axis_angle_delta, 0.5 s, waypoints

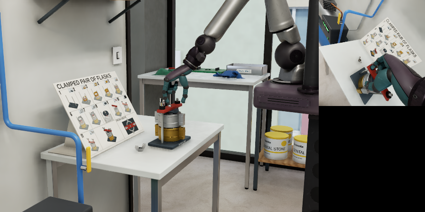R 404 279 192, 0 0 -100, 82 57 0, 29, tips 15 16 124, 15 74 125, 6 44 74, -10 40 66, -22 39 59. Camera -391 1562 482, 55 -81 -20, -83 -56 0

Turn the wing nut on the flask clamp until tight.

position: 3.6 1.2 -0.1; rotation: 0.06 0.08 0.99 4.2; gripper: 3.0; thumb: 0.0 0.0 0.0; index: 0.1 0.4 0.1; middle: 0.0 0.0 0.0; ring: 0.0 -0.1 0.0; little: 0.0 -0.1 0.0
